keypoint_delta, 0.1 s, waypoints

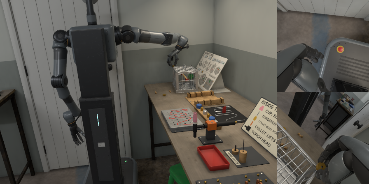R 272 426 1918, 0 100 0, -97 0 -24, 15, tips 16 31 123, 25 63 124, 6 63 124, -13 41 62. L -508 900 1575, 64 65 -40, 47 -75 -47, 96, tips 17 13 122, 29 -106 123, 6 -107 125, -18 -107 121. Base. Camera 1440, -2 32 95, 100 7 0

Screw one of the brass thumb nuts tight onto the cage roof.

R499500501487500496515500502t504529488i499486495m500487494r500500498 L500500501m500500500 B500500501
